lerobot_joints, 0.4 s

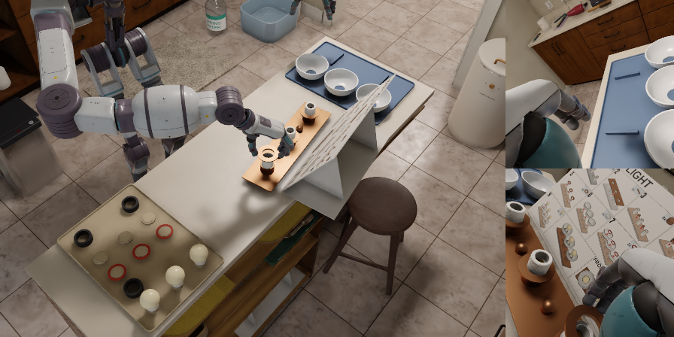R joints 102 26 -86 88 78 -53 7, 782 91 117, -1 0 -100, 56 83 0, 60, tips 21 18 153, 34 98 155, 9 99 155. L joints 116 119 -93 137 56 -76 67, 382 612 194, 1 0 -100, -70 -71 0, 119, tips 22 14 152, 34 -130 153, 9 -130 155. Torso joints 489. Camera 1557 -551 1267, -50 38 -78, 60 80 0
{"right_j1.pos": 102.4, "right_j2.pos": 26.1, "right_j3.pos": -85.9, "right_j4.pos": 88.0, "right_j5.pos": 77.8, "right_j6.pos": -53.0, "right_j7.pos": 7.2, "right_grip.pos": 51, "right_thumb_x.pos": 21.2, "right_thumb_y.pos": 17.7, "right_thumb_z.pos": 153.1, "right_index_x.pos": 33.7, "right_index_y.pos": 97.7, "right_index_z.pos": 154.8, "right_middle_x.pos": 9.4, "right_middle_y.pos": 98.7, "right_middle_z.pos": 154.9, "left_j1.pos": 116.4, "left_j2.pos": 119.5, "left_j3.pos": -93.0, "left_j4.pos": 137.2, "left_j5.pos": 55.8, "left_j6.pos": -75.9, "left_j7.pos": 66.6, "left_grip.pos": 100, "left_thumb_x.pos": 21.9, "left_thumb_y.pos": 13.5, "left_thumb_z.pos": 151.6, "left_index_x.pos": 33.9, "left_index_y.pos": -130.1, "left_index_z.pos": 153.4, "left_middle_x.pos": 8.7, "left_middle_y.pos": -129.8, "left_middle_z.pos": 154.8, "t1.pos": 489.4}

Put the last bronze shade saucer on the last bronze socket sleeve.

{"right_j1.pos": 101.3, "right_j2.pos": 26.1, "right_j3.pos": -86.1, "right_j4.pos": 88.0, "right_j5.pos": 76.9, "right_j6.pos": -52.2, "right_j7.pos": 7.2, "right_grip.pos": 38, "right_thumb_x.pos": 22.4, "right_thumb_y.pos": 33.6, "right_thumb_z.pos": 151.1, "right_index_x.pos": 32.1, "right_index_y.pos": 90.7, "right_index_z.pos": 153.3, "right_middle_x.pos": 9.4, "right_middle_y.pos": 90.4, "right_middle_z.pos": 153.5, "left_j1.pos": 116.5, "left_j2.pos": 119.5, "left_j3.pos": -93.0, "left_j4.pos": 137.2, "left_j5.pos": 55.8, "left_j6.pos": -75.9, "left_j7.pos": 66.6, "left_grip.pos": 100, "left_thumb_x.pos": 21.8, "left_thumb_y.pos": 13.6, "left_thumb_z.pos": 151.5, "left_index_x.pos": 33.1, "left_index_y.pos": -129.6, "left_index_z.pos": 153.3, "left_middle_x.pos": 8.7, "left_middle_y.pos": -129.9, "left_middle_z.pos": 154.8, "t1.pos": 489.3}
